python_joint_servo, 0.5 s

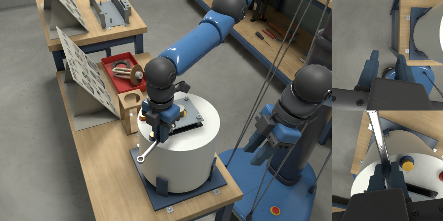R joints -21 45 44 1 -89 -1, 641 -1 1002, 0 1 -100, 37 -93 -1, 14. L joints 6 6 118 9 -104 -21, 517 229 1083, 36 -12 -93, -32 -95 0, 30. Torso joints 836. Base. Camera 955 526 1691, -38 -61 -69, -85 52 1
right.servo_j([-0.358, 0.784, 0.766, 0.013, -1.547, -0.025])
right.gripper.move(0.014)
left.servo_j([0.107, 0.105, 2.060, 0.166, -1.807, -0.366])
left.gripper.move(0.030)
torso.move(0.836)
base.move(0.000, 0.000, 0.000)

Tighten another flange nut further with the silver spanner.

right.servo_j([-0.335, 0.773, 0.789, 0.001, -1.559, 0.171])
right.gripper.move(0.000)
left.servo_j([0.101, 0.104, 2.063, 0.161, -1.807, -0.361])
